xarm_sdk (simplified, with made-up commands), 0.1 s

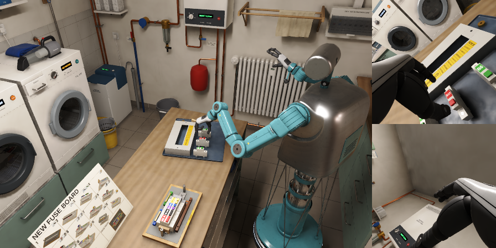R 528 -257 1295, 97 -11 -22, 25 32 91, 96, tips 15 -12 123, 21 106 124, 4 106 125. L 551 328 973, 0 0 -100, -77 -63 0, 36, tips 15 -11 124, 16 -82 125, 6 -44 74. Base. Camera -467 1245 2014, 64 -50 -58, -63 -78 -3
right.set_servo_cartesian([528.5, -256.8, 1294.5, 103.7, 19.7, 88.0])
right.set_gripper_position(850)
right.move_thumb(15.1, -12.1, 123.1)
right.move_index(21.2, 105.7, 124.2)
right.move_middle(4.1, 106.4, 125.3)
left.set_servo_cartesian([550.8, 327.5, 973.0, 179.9, 0.1, -50.7])
left.set_gripper_position(321)
left.move_thumb(14.6, -11.3, 124.2)
left.move_index(15.5, -81.5, 125.4)
left.move_middle(6.3, -43.7, 74.0)
base.move(0.0, 0.0, 0.0)

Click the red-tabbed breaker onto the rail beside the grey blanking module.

right.set_servo_cartesian([528.6, -257.0, 1294.4, 103.6, 19.7, 88.0])
right.move_thumb(15.0, -12.0, 123.1)
right.move_index(21.2, 105.6, 124.3)
right.move_middle(4.0, 106.3, 125.3)
left.set_servo_cartesian([550.0, 328.0, 962.6, 179.9, 0.1, -50.8])
left.set_gripper_position(322)
left.move_thumb(14.6, -11.4, 124.2)
left.move_index(15.5, -81.7, 125.4)
left.move_middle(6.3, -43.7, 74.2)
base.move(-0.1, 0.1, 0.0)
